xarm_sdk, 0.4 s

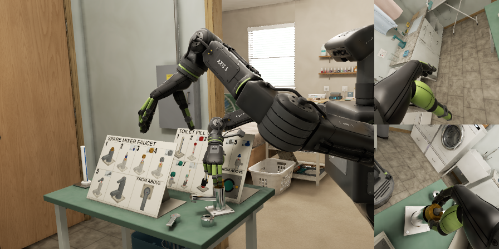R 457 -287 125, 0 0 -100, 10 99 0, 33, tips 14 23 124, 24 71 126, 6 71 126, -10 43 56, -22 42 51. L 569 162 421, 0 0 -100, -100 0 0, 96, tips 15 12 123, 21 -106 124, 4 -106 125, -13 -107 122, -28 -104 102. Base. Camera 425 1043 572, 11 -98 -16, -99 -10 -5
right.set_servo_cartesian([457.0, -286.7, 124.6, 179.8, -0.1, 174.0])
right.set_gripper_position(292)
right.move_thumb(13.9, 22.8, 124.2)
right.move_index(23.8, 70.7, 125.9)
right.move_middle(6.2, 70.9, 125.5)
right.move_ring(-10.1, 42.7, 56.0)
right.move_little(-21.8, 41.7, 51.0)
left.set_servo_cartesian([569.1, 161.7, 420.8, 179.8, 0.1, -90.0])
left.set_gripper_position(850)
left.move_thumb(15.1, 12.0, 123.1)
left.move_index(21.1, -105.6, 124.2)
left.move_middle(4.0, -106.2, 125.3)
left.move_ring(-12.5, -106.9, 121.5)
left.move_little(-28.1, -104.4, 102.2)
base.move(0.0, 0.0, 0.0)

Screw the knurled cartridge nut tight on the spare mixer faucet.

right.set_servo_cartesian([455.4, -287.5, 124.5, 180.2, 0.2, 175.8])
right.set_gripper_position(337)
right.move_thumb(14.0, 19.4, 124.2)
right.move_index(23.3, 74.2, 126.0)
right.move_middle(6.2, 74.4, 125.6)
right.move_ring(-10.6, 42.2, 56.5)
right.move_little(-21.2, 40.9, 51.3)
left.set_servo_cartesian([568.3, 161.8, 421.3, 179.9, 0.0, -90.0])
